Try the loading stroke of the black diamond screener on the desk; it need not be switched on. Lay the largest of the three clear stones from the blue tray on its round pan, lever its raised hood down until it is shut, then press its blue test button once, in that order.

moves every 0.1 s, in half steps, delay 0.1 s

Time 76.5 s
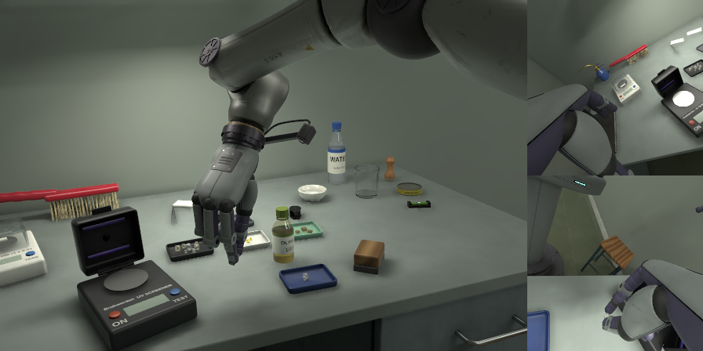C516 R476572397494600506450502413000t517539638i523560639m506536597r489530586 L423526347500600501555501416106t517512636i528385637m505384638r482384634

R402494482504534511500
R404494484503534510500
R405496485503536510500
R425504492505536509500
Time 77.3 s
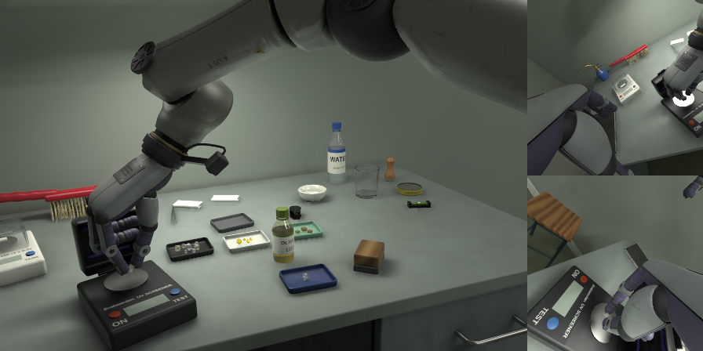C516 R445573394487598515416497447000t517539638i523560639m505536597r489530586 L423526347500600501555501416106t517512636i528385637m506384638r482384634

R499520502502504501500
R500510500
hold
hold
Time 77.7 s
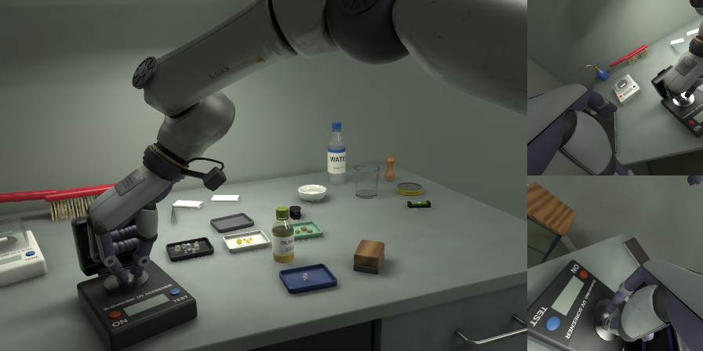C516 R444576394487598516414497449000t517539638i523560638m505536597r489530586 L423526347500600501555501416106t517512636i528385637m506384638r482384634

R500504500t500502500i500499500
Rt501500500i500499500m500500501
R499502502t500499500i500501500m500501500
Rt499498500i500502500m500500499
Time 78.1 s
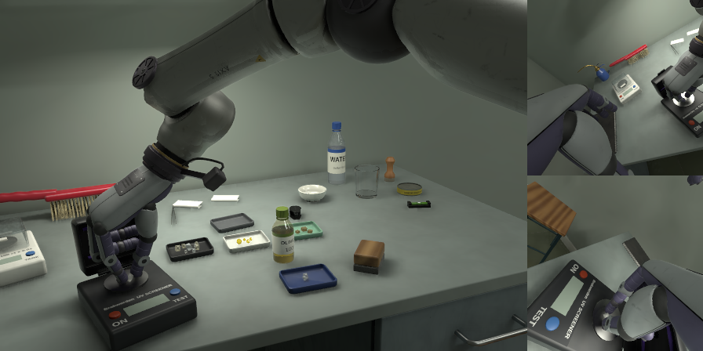C516 R444576394487598516414497449000t518539638i523560639m506536597r489530586 L423526347500600501555501416106t517512636i528385637m506384638r482384634

Rt499497500i500503500m500500499
R501500498t499496500i500503500m500499500
R501486498t499491499i501510499m500500501r500500501
R503470500498502499500t499486499i502517499r500501501
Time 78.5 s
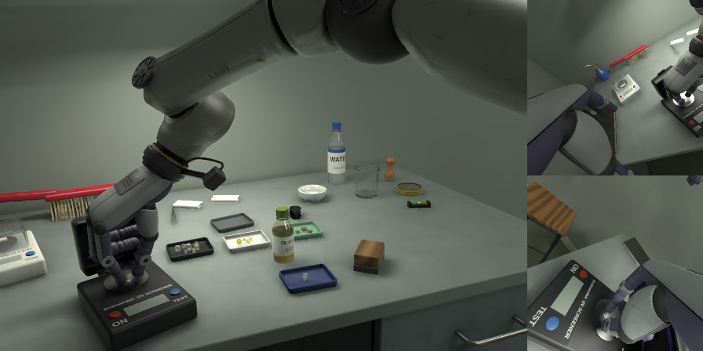C516 R444575394487598516414497449000t517534638i524564639m506536597r489530586 L423526348500600501555501416106t517512636i528385637m505384638r482384634

R505456509493512499500t500485499i502517499m500500502r500501502
R507446521487524500500t500485500i502516500
R510444530484532501500t500485500i501515501
R507446533484532501500t499487500i501513501
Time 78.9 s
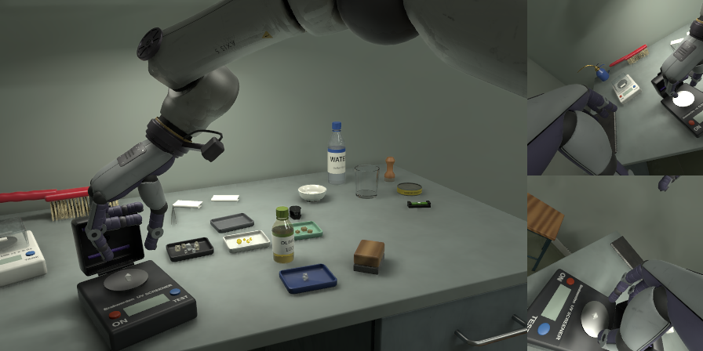C516 R446566397489599511408494460025t517519637i525583638m506536599r489531588 L423526347500600501555501416106t517512636i528385637m506384638r482384634

R506452535483534502500t500492500i501508500
R505458536482534501500
R504466541482534501500
R500476543484534501500
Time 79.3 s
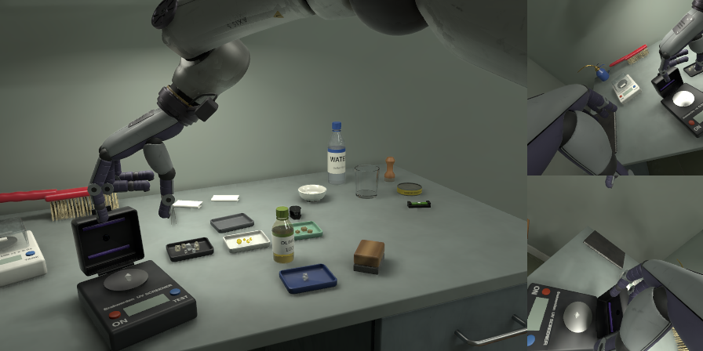C516 R447556404490599500402490485040t517508637i526593638m505536599r489531588 L423526347500600501555501416106t517512636i528385637m505384638r482384634

R497484546484534501500
R496490548483534502500
R494498546483532502500
R495510542484530501500
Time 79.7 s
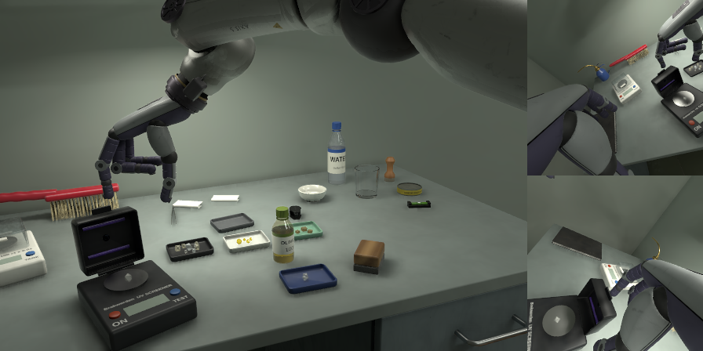C516 R446552414488599490401489512040t517508637i526594638m506536599r489531588 L423526347500600501555501416106t517512636i528385637m505384638r482384634

R496534525490518500500
R501552508497508500500
R503554500
R501540498
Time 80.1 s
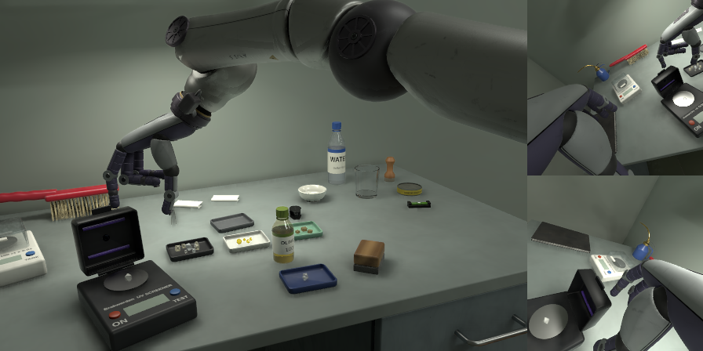C516 R446560418487598485404491525040t517508637i526594638m506536599r489531588 L423526347500600501555501416106t517512636i528385637m505384638r482384634

R500522497
hold
hold
hold
